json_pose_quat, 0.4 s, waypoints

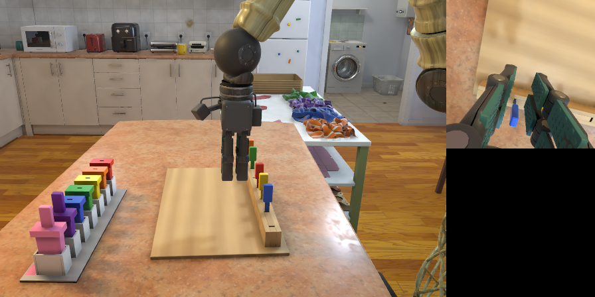R 615 -407 149, 0 0 -100, -62 -78 0, 23. Base. Camera 1112 126 454, -62 -71 -34, -76 66 1
{"arm": {"position": [0.615, -0.407, 0.149], "rotation": [0.001, 0.944, -0.330, 0.002], "gripper": 0.023}, "base": [0.000, 0.000, 0.000]}

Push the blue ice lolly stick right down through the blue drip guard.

{"arm": {"position": [0.565, -0.381, 0.139], "rotation": [0.001, 0.945, -0.326, -0.001]}}
